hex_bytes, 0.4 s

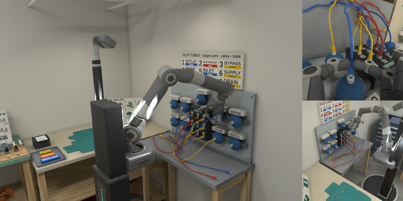R 382 521 1572, -23 85 46, -50 -52 70, 3, tips 0 -17 158, 30 94 176, 0 10 160, -30 95 176. Base. Camera 810, -1 23 97, 100 4 0

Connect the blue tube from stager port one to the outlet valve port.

7837FB84C800800800FFF800800800800800800800800800800800800800800800
